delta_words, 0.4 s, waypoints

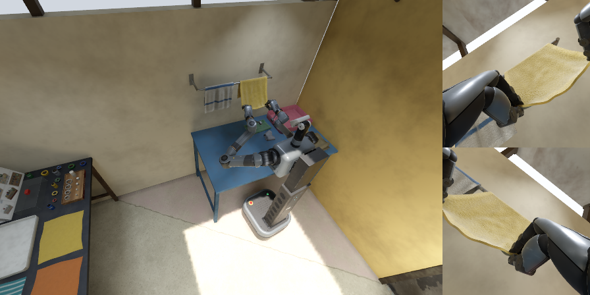R 447 1023 1418, -41 48 78, -22 -88 42, 0, tips 16 29 122, 23 42 122, 6 41 121, -13 47 121. L 261 1021 1343, -17 47 87, 10 88 -46, 0, tips 16 -31 122, 23 -43 122, 6 -43 122, -13 -47 121. Base. Camera 1469, 3 75 66, 100 -5 0

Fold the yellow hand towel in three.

R right 3 up 2 near 8 tipnear 3 tipright 2t504531486i499483490m500495497r500500500 L right 2 up 2 near 7 tipnear 4 ccw 1 tipright 1t505467484i499518490m500507496r500500500
